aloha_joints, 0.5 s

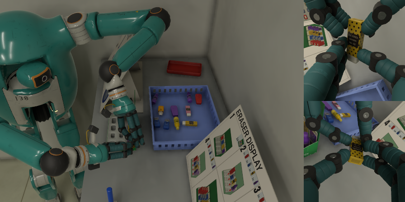R joints 88 5 -55 28 133 -67 -21, 535 223 165, -21 90 -38, 82 37 44, 16, tips 0 -14 145, 12 21 146, -12 17 146. L joints 92 79 -84 124 -124 68 -79, 518 263 160, 63 8 -77, -69 -39 -60, 12, tips 0 12 141, 12 -16 157, -12 -17 157. Torso joints 485. Base. Camera 1104 35 862, -68 34 -65, 43 90 2
[1.610, 1.379, -1.467, 2.162, -2.158, 1.185, -1.384, 0.09, 0.000, 0.012, 0.141, 0.012, -0.016, 0.157, -0.012, -0.017, 0.157, 1.538, 0.088, -0.955, 0.491, 2.320, -1.162, -0.360, 0.12, 0.000, -0.014, 0.145, 0.012, 0.021, 0.146, -0.012, 0.017, 0.146, 0.485, 0.000, 0.000, 0.000]

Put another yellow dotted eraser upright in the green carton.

[1.610, 1.380, -1.467, 2.162, -2.157, 1.185, -1.385, 0.14, 0.000, 0.021, 0.141, 0.012, -0.015, 0.157, -0.012, -0.018, 0.157, 1.541, 0.084, -0.954, 0.480, 2.321, -1.165, -0.364, 0.00, 0.000, -0.007, 0.143, 0.012, 0.020, 0.147, -0.012, 0.010, 0.143, 0.485, 0.000, 0.000, 0.000]
